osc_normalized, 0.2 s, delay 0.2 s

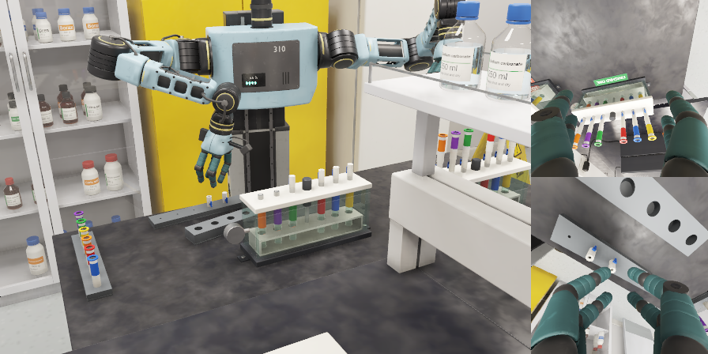R 340 -195 105, -10 -23 -97, 83 -55 5, 20, tips 19 -18 131, 19 18 131, -19 18 131, -19 -18 131. L 340 462 292, 26 0 -97, 0 100 0, 112, tips 19 66 131, 19 -66 131, -19 -66 131, -19 66 131. Base. Camera 1608 -273 615, -91 16 -38, 18 98 -3

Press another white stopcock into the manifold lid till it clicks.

[-0.023, -0.014, -0.037, -0.006, 0.009, -0.051, 0.66, 0.000, 0.000, 0.000, 0.000, 0.000, 0.000, 0.000, 0.000, 0.000, 0.000, 0.000, 0.000, 0.000, 0.000, 0.000, 0.000, 0.000, 0.000, -1.00, 0.000, 0.000, 0.000, 0.000, 0.000, 0.000, 0.000, 0.000, 0.000, 0.000, 0.000, 0.000, 0.000, 0.000, 0.000]
